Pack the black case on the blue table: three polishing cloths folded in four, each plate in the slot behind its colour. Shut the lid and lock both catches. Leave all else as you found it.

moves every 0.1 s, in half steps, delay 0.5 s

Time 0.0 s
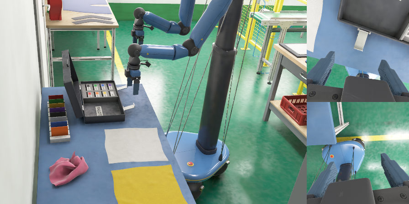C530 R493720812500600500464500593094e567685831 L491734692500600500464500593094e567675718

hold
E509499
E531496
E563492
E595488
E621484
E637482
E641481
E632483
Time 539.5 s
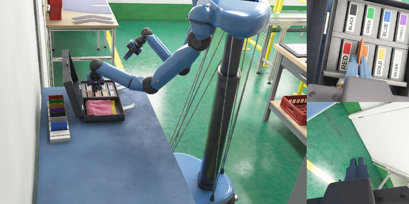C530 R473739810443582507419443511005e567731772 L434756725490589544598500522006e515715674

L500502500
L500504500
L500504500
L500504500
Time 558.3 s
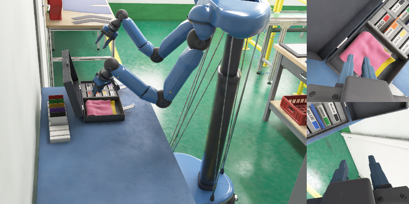C530 R433706779445583495417444493045e523712773 L442734678462586533567500575020e532726658

R454470455502494498500 L484496423500464500500
R452474456500494498500 L481496430498466500500
R447486460 L472496439498466500500
R439498465500496500500 L463496450500464500500
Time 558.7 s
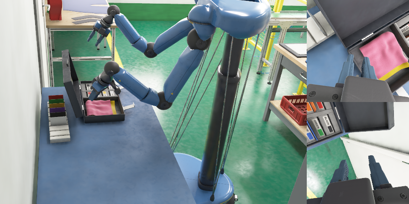C530 R422698767448585492416447488045e511700768 L439733657455587521542500591020e532726653

R435504468 L462494456500464500500
R438504470500498500500 L464494458498466500500
R451504476500498500500 L471494463498472502500
R463502480500498500500 L478496473500480502500
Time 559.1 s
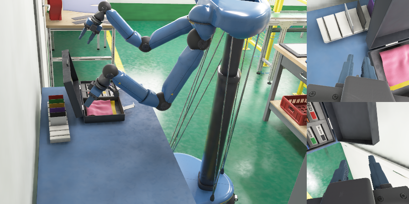C530 R412692758450586491416449484045e504692764 L435733642451587510520500598020e530725650

R481500490 L490498485500490500500
hold
hold
hold
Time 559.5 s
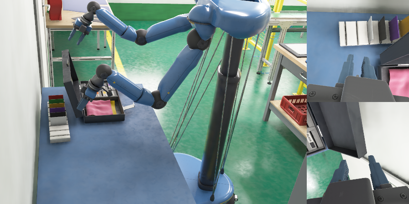C530 R398693751451587489415450482045e498679760 L427732632451587497493500600020e524721648

hold
R500504500 L500504500
R500518500e500518500 L500516500e500518500
R502532500e500534500 L500532500e498536500
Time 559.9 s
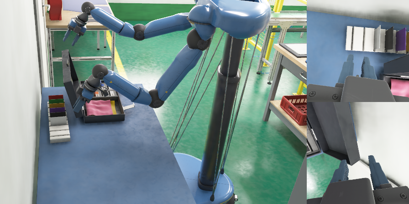C530 R393693748451587489415450481045e495673759 L424732628451587492483500599020e521720648

R500540500e500542500 L500538500e498542500
R498532500e500534500 L500532500e498536500
R500518500e500520500 L500518500e500522500
hold
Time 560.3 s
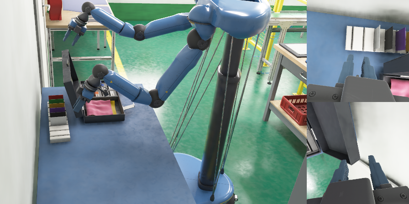C530 R393694748451587489415450481045e495674759 L424732628451587492484500599020e521720648

hold
hold
hold
R498504500
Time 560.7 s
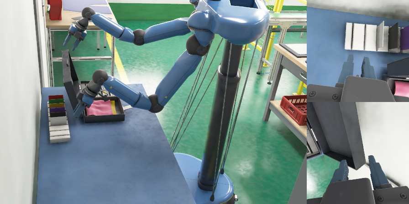C530 R393702748451587489415450481045e495682759 L424740628451587492484500599020e521728648

R486520498
R473534493
R473540493
R477538495
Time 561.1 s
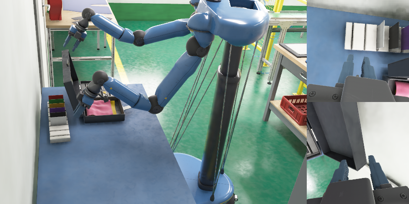C530 R393702748451587489416450481045e495682759 L424740628451587492484500599020e521729648

R481532496
R485526496
R490518497
R494512499
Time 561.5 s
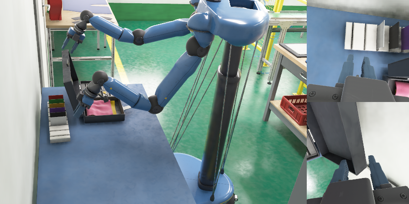C530 R390706747451587489415450481045e494680759 L424740628451587492484500599020e521729648

hold
R500500500
R500500500
hold
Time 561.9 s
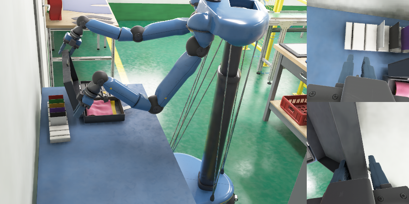C530 R385714746451587489415450481045e493675758 L424740628451587492484500599020e521729648

hold
R506498501
R510496503
R517492504
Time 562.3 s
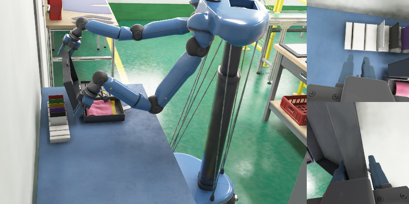C530 R385716746451587489416450481045e493673758 L424740628451587492484500599020e521729648

R523492505
R527492507
R533492508500500500500
R539492509500500502500
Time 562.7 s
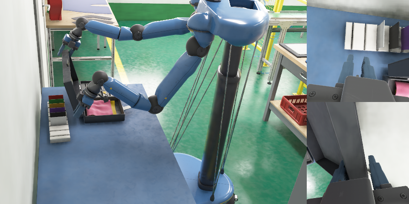C530 R385716746451587489415450481045e493674758 L424740628451587492484500599020e521729648

R544494511
R546498510498500500500
R550502512
R552506512500500498500
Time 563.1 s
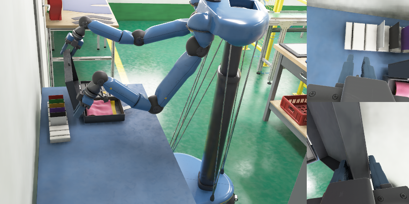C530 R389714747451586489416449481045e495683759 L424740628451587492484500599020e521729648

R550508512500500500500
R548510510
R541510509
R533510508
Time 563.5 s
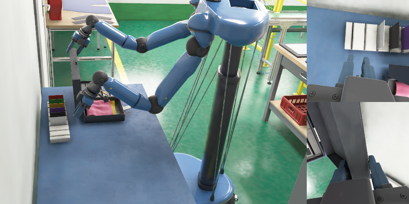C530 R398711749448585489417447481045e501694760 L424740628451587492484500599020e521729648

R527508507500500500500
R521506505
R517506504
hold
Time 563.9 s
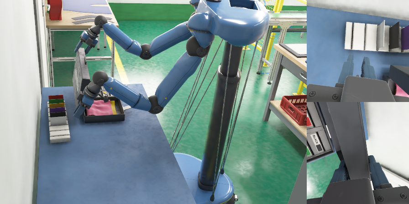C530 R409711752447584489418446481045e507705761 L424740628451587492484500599020e521729648

R502504500
hold
hold
R500504500498500500507
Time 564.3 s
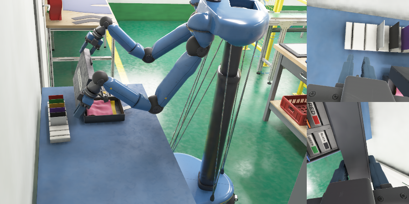C530 R415712753447584489418446481045e511710762 L424740628451587492484500599020e521729648

R502504500
R508506503500500500500
R517508504500500502500
R525510505499500508500
R531512506498500512500
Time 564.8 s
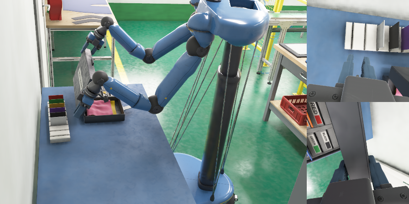C530 R417712754447584488418446481045e512710762 L424740628451587492484500599020e521729648

R537516509496500513500
R539518509496500513500
R537522509498500514500
R535524510498500514500
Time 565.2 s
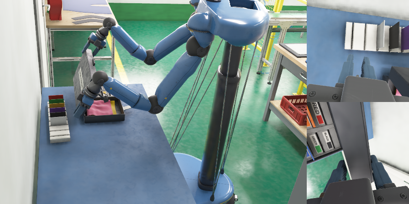C530 R420713754445582488420443482052e514713763 L424740628451587492484500599020e521729648

R535526508496500515500
R533528508496500515500
R531530508498500514500
R531532508498500514500
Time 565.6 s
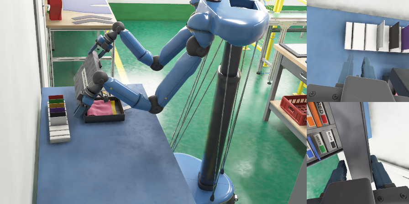C530 R428716756436575485426434483052e525722764 L424740628451587492484500599020e521729648

R529534506496500517500
R525536505494500519500
R527532505495500521500
R527532507497500521500
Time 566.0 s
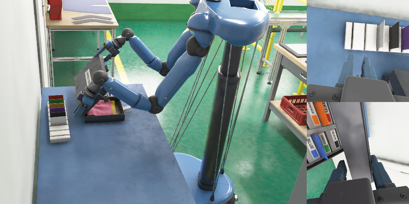C530 R436721758427566483435425485052e539732766 L424740628451587492484500599020e521729648

R525532507497500521500
R525534505495500521500
R523536505495500523500
R521536505495500523500
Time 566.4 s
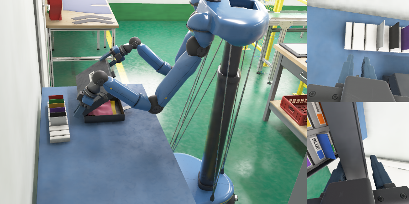C530 R443729759419555481446416488052e556738766 L424740628451587492484500599020e521729648

R517536504494500519500
R512532502496500517500
R510526503496500515500
R508520503498500512500
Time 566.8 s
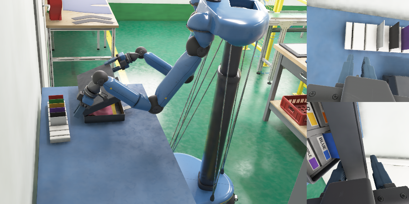C530 R448736761411541479461409491052e573741765 L424740628451587492484500599020e521729648

R506514501499502508500
R504508501
hold
hold
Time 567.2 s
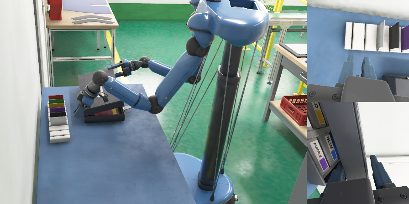C530 R452744761406527478474404494052e584741764 L424740628451587492484500599020e521729648

hold
L491500511500496500500
L481500523500494500500
L472500532498494500500
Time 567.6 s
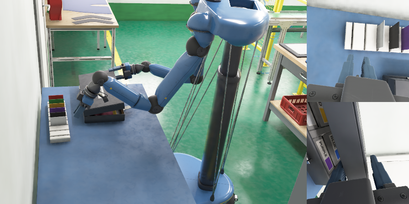C530 R453747762405522479479402495052e588741764 L424740628451587492484500599020e521729648

L465500541500494500500
L463500543500492500500
L463504541500492500500
L461516529500494502500
R500498500500500502500 L462530519500496502500
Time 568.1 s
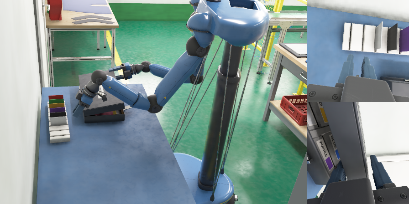C530 R453747762405522479479402495052e588741764 L421740632451587490481500598020e518727650

L467530512500496500500
L477524509
L488512503
hold
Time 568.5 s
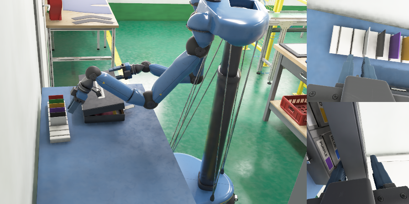C530 R453747762405522479479402495052e588741764 L414741640452587488476500597020e514725653

hold
hold
hold
L492514497
